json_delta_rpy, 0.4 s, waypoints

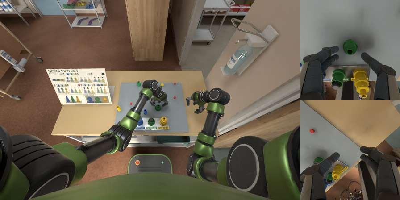R 455 -289 988, 1 0 -100, -72 -70 -1, 51, tips 0 -35 145, 12 33 146, -12 33 147. L 524 -68 897, 0 3 -100, -16 -99 -3, 54, tips 0 36 145, 12 -35 147, -12 -35 146. Base. Head 0 60. Camera 100 -1 1711, 50 0 -87, 0 -100 0

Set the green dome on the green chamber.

{"right": {"position": {"x": 0.1, "y": -0.1, "z": -0.2}, "thumb": {"thumb_x": 0.0, "thumb_y": -0.1, "thumb_z": 0.0}, "index": {"index_x": 0.0, "index_y": -0.4, "index_z": 0.0}, "middle": {"middle_x": 0.0, "middle_y": -0.2, "middle_z": 0.1}}, "left": {"position": {"x": -0.8, "y": -0.2, "z": -37.5}, "grip": 0.31, "thumb": {"thumb_x": 0.0, "thumb_y": -6.4, "thumb_z": 0.0}, "index": {"index_x": 0.0, "index_y": 6.9, "index_z": 0.0}, "middle": {"middle_x": 0.0, "middle_y": 6.9, "middle_z": 0.0}}, "base": {"forward": 0.0, "left": -0.2, "turn_left": 0.0}, "head": {"pan": -0.1, "tilt": 0.0}}
